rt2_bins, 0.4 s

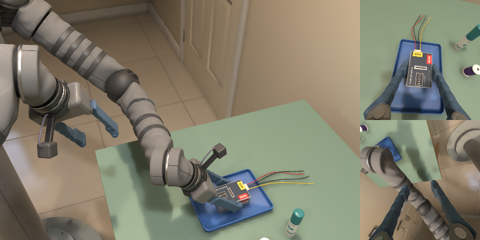R 421 54 273, 9 43 -90, -82 -48 -32, 61. L 702 196 31, 49 46 -74, 68 -73 0, 59. Camera 793 -335 807, -30 66 -69, 91 42 1

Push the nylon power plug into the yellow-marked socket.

0 128 128 128 128 128 128 130 128 128 128 128 128 128 90
